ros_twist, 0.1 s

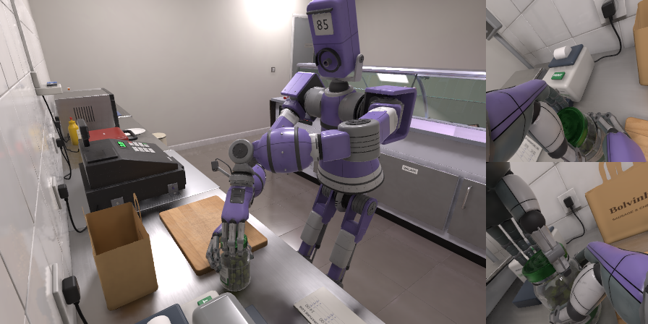R 619 192 68, 13 88 -47, 99 -14 0, 76, tips 15 4 125, 21 94 126, 4 95 125, -13 92 122. L 623 192 136, 0 0 -100, -67 -74 0, 82, tips 15 2 124, 21 -95 126, 4 -96 126, -13 -95 122. Camera 912 704 589, -49 -78 -38, -84 54 -2

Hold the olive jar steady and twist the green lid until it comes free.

right_twist: {linear: {x: 0.000, y: 0.000, z: 0.000}, angular: {x: 0.00, y: 0.00, z: 0.00}}
right_gripper: {position: 0.061}
right_thumb: {thumb_x: 0.000, thumb_y: 0.000, thumb_z: 0.000}
right_index: {index_x: 0.000, index_y: 0.000, index_z: 0.000}
right_middle: {middle_x: 0.000, middle_y: 0.000, middle_z: 0.000}
right_ring: {ring_x: 0.000, ring_y: 0.000, ring_z: 0.000}
left_twist: {linear: {x: -0.004, y: -0.004, z: 0.000}, angular: {x: -0.01, y: 0.01, z: -1.89}}
left_gripper: {position: 0.080}
left_thumb: {thumb_x: 0.000, thumb_y: 0.000, thumb_z: 0.000}
left_index: {index_x: 0.000, index_y: 0.000, index_z: 0.000}
left_middle: {middle_x: 0.000, middle_y: 0.000, middle_z: 0.000}
left_ring: {ring_x: 0.000, ring_y: 0.000, ring_z: 0.000}
